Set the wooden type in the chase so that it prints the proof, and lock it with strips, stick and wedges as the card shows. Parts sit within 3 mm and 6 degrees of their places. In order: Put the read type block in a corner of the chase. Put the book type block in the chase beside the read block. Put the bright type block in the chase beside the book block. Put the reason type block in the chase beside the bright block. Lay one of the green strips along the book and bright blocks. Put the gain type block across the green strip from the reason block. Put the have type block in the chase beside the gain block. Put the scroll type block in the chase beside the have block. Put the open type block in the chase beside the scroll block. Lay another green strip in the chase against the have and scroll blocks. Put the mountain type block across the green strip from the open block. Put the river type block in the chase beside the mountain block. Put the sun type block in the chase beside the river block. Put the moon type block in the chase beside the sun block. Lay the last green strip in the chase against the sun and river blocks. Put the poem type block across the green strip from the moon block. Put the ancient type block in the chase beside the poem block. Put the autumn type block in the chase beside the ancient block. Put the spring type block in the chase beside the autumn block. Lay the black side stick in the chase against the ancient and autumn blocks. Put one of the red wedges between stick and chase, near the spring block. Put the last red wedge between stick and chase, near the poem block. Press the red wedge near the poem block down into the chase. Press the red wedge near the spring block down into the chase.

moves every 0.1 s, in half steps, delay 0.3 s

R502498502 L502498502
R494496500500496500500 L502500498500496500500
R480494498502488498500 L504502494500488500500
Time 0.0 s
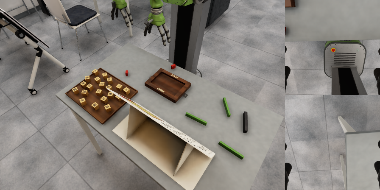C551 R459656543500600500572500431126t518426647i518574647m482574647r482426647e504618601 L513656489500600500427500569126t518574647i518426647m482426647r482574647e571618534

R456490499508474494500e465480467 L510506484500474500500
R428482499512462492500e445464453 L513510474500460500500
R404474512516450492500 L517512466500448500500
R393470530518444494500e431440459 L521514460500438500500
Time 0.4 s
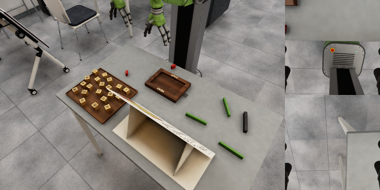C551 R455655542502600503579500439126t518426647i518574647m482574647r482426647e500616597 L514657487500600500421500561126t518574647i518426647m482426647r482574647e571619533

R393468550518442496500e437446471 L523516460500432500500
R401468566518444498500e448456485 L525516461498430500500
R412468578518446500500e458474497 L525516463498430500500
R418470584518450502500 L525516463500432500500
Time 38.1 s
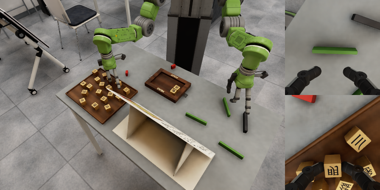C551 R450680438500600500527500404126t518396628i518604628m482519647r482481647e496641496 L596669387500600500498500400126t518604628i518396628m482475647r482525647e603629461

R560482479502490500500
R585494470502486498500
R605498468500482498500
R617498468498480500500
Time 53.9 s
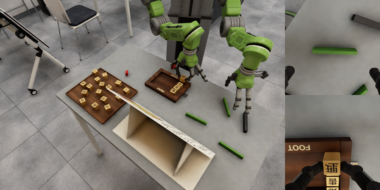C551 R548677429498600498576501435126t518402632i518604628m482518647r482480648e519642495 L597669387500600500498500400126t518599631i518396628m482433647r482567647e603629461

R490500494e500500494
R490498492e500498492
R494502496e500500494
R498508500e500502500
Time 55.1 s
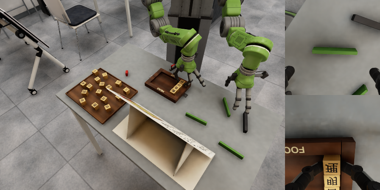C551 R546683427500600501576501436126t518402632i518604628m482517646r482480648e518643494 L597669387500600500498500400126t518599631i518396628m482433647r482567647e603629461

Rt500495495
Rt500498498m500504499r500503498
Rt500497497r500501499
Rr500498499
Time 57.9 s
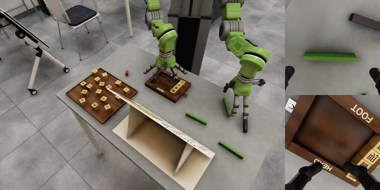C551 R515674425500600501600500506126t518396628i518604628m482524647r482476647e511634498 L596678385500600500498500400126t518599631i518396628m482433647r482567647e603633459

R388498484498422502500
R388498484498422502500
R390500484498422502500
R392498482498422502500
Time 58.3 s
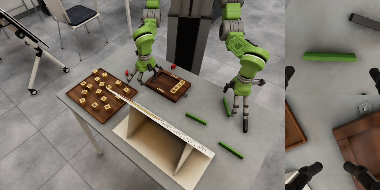C551 R491674422500600501580499560126t518396628i518604628m482524647r482476647e506630495 L596678385500600500498500400126t518599631i518396628m482433647r482567647e603633459

R392498480498420502500
R394500478498422502500
R402504480498426500500
R414504482498434500500
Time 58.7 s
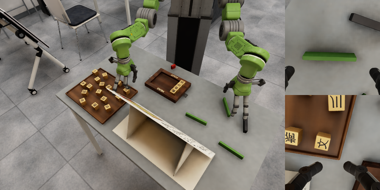C551 R467674418500600501534499594126t518396628i518604628m482524647r482476647e498625487 L596678385500600500498500400126t518599631i518396628m482433647r482567647e603633460

R434504487498448502500
R456502491498466502500
R478502496498482502500
hold
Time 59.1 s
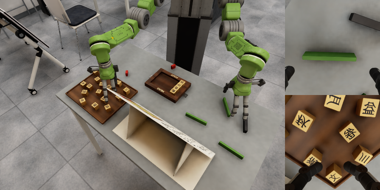C551 R449676414501600501486499599126t518396628i518604628m482524647r482476647e489620480 L596678385500600500498500400126t518599631i518396628m482433647r482567647e603633460

hold
hold
R500498500
L502500502
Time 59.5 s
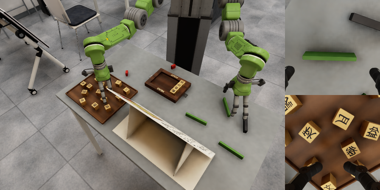C551 R446676414500600500478500598126t518396628i518604628m482524647r482476647e487619479 L596678385500600500498500400126t518599631i518396628m482433647r482567647e603633460

L504508506
Re502476502 L506518512
Re500478500 L506532510
L504540504
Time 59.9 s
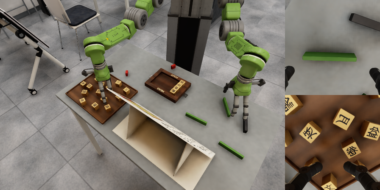C551 R446676414500600500478500598126t518396628i518604628m482524647r482476647e487619478 L596678385500600500498500400126t518599631i518396628m482433647r482567647e603633460

L500534502
L500522502
L500510500
hold
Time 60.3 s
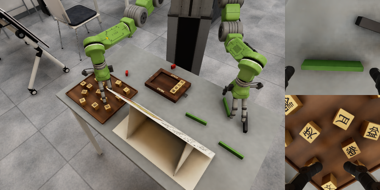C551 R446676414500600500478500598126t518396628i518604628m482524647r482476647e487617479 L597686386500600500498500400126t518599631i518396628m482433647r482567647e603636462

hold
hold
Lm500504501r500496501
hold
Lm500504501r500496501
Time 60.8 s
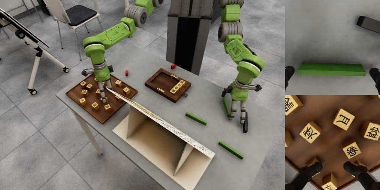C551 R446676414500600500478500598126t518396628i518604628m482524647r482476647e487617479 L597687386500600500498500400126t518599631i518396628m482433647r482567647e603637462

Lm500503500r500497500
hold
Lm500502500r500498500
Lm500503500r500497500
hold
Lm500503500r500497500
Lm500503500r500497500
hold
Lm500503500
Lr500497500
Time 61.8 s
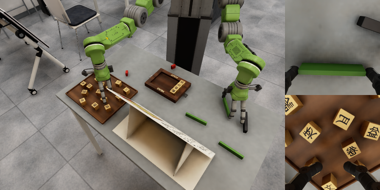C551 R446676414500600500478500598126t518396628i518604628m482524647r482476647e487617479 L597687386500600500498500400126t518599631i518396628m482440647r482559647e603637462

L500490502m500503500
L500478502m500504500r500496500
L502458502r500495500
L500444502m500506500
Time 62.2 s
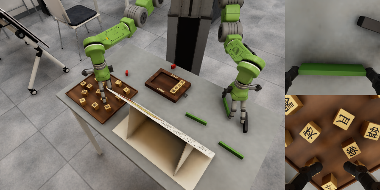C551 R446676414500600500478500598126t518396628i518604628m482524647r482476647e487617479 L597687386500600500498500400126t518599631i518396628m482441647r482559647e603636462

L494444506
L486454510500504500500
L468470519500512500500
L447486529502518498500
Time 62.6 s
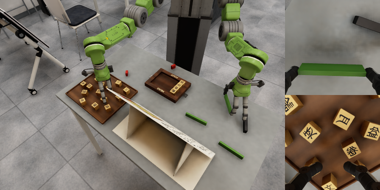C551 R446676414500600500478500598126t518396628i518604628m482524647r482476647e487617479 L597679386500600500498500400126t518599631i518397628m482441646r482558646e603634461

L425496540502524498500
L411498548500530500500
L405500552500532500500
L403500552500532500500
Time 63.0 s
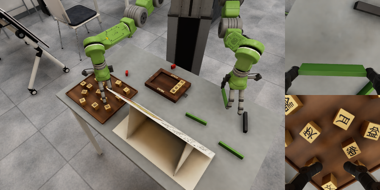C551 R446676414500600500478500598126t518396628i518604628m482524647r482476647e487617479 L590673390501600500490500400126t518599631i518397628m482442646r482559646e601631463

L403498552500532500500
L403498552500532500500
L403500552500530500500
L405500550502530500500
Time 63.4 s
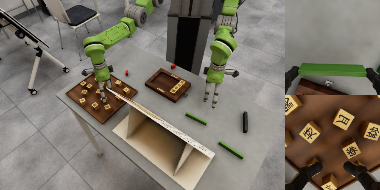C551 R446676414500600500478500598126t518396628i518604628m482524647r482476647e487617479 L567673401502600499465500406126t518599631i518397628m482442646r482559646e596632470

L413502546502528502500
L427504539500524502500
L451510527500516502500
L472514517500510502500
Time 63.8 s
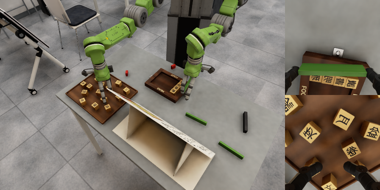C551 R446676414500600500478500598126t518396628i518604628m482524647r482476647e487617479 L546673412503600499444501417126t518599631i518397628m482442646r482559646e591631471

L488510508
L498506504
hold
hold
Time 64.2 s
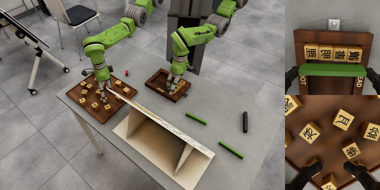C551 R446676414500600500478500598126t518396628i518604628m482524647r482476647e487617479 L537675417503600498436500424126t518599631i518397628m482442646r482559646e588632471

hold
L506500502502500502500
L508500504504502504500
L506508502506502500500
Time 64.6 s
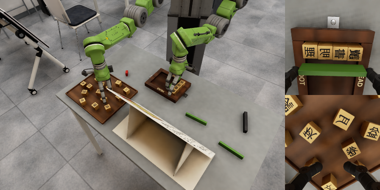C551 R446676414500600500478500598126t518396628i518604628m482524647r482476647e487617479 L536676417502600498436500423126t518599631i518397628m482442646r482559646e588633471

L502520502506500496500
L500522500506500496500
L500516500506500496500
L502510500
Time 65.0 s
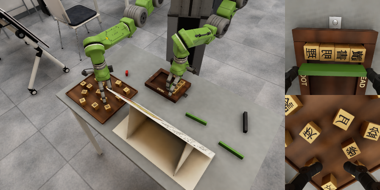C551 R446676414500600500478500598126t518396628i518604628m482524647r482476647e487617479 L537677417502600502435502424126t518599631i518397628m482442646r482559646e589633471

L502506500
L500502498500500500500
L498500496
L500504498494500504500
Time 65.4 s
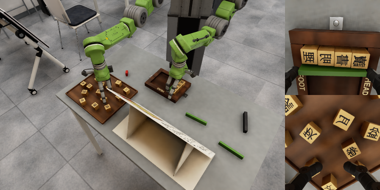C551 R446676414500600500478500598126t518396628i518604628m482524647r482476647e487617479 L537681417505600505435507424126t518599631i518397628m482442646r482559646e587633469

L502506502488500510500
L504508504
L506508504
L508504500
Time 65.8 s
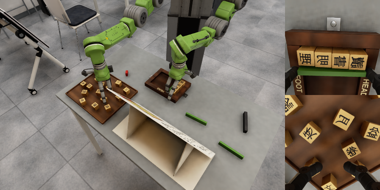C551 R446676414500600500478500598126t518396628i518604628m482524647r482476647e487617479 L536682416502600501435502424126t518599631i518397628m482441646r482558646e588635470

L508502498
L508500496
hold
L506500500m500508501r500493501
